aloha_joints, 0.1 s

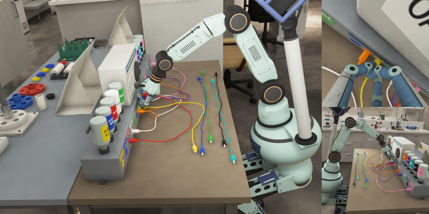R joints 4 6 103 -8 29 92, 580 -55 61, 47 -11 -87, -3 -99 11, 6, tips 0 -6 145, -11 -6 127, -6 12 148. Torso joints 12. Base. Camera 560 1313 767, -4 -88 -47, -99 9 -9
[0.067, 0.103, 1.791, -0.132, 0.506, 1.610, 0.04, 0.000, -0.006, 0.145, -0.011, -0.006, 0.127, -0.006, 0.012, 0.148, 0.012, 0.000, 0.000, 0.000]

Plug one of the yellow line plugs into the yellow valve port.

[0.067, 0.104, 1.792, -0.131, 0.503, 1.608, 0.00, 0.000, 0.006, 0.138, -0.010, -0.006, 0.128, 0.003, -0.002, 0.141, 0.012, 0.000, 0.000, 0.000]
